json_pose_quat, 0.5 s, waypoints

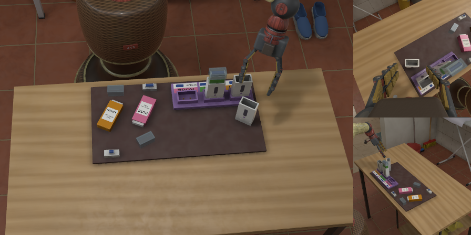R 665 342 1008, 34 -26 -90, -59 -81 1, 83. Camera 1551 -171 2442, -49 14 -86, 21 98 4
{"arm": {"position": [0.665, 0.342, 1.008], "rotation": [0.074, 0.929, -0.299, 0.205], "gripper": 0.083}}

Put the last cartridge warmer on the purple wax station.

{"arm": {"position": [0.666, 0.342, 0.963], "rotation": [0.080, 0.915, -0.329, 0.217]}}
